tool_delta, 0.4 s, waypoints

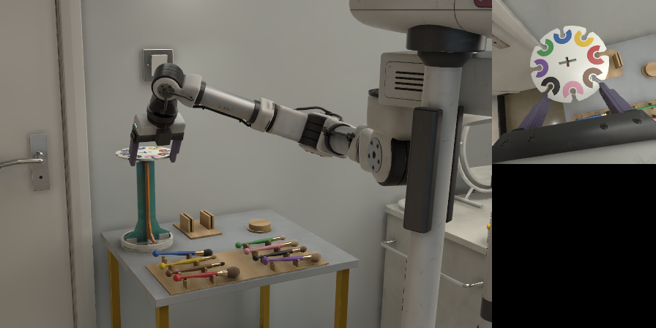R -221 338 1485, -23 87 44, 89 1 45, 90. Camera 1377, 0 23 97, 100 -1 0

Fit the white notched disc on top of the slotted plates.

R495500505501500499490
